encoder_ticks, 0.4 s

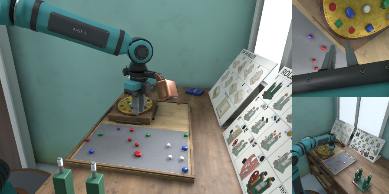R joints -43 -1 109 1 71 51, 477 397 75, -1 1 -100, 14 99 0, 22. Camera 858 -190 389, -48 80 -35, 86 52 1
1554,2042,3292,2054,2858,2629,22

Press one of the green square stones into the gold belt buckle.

1653,2073,3287,2048,2831,2561,22
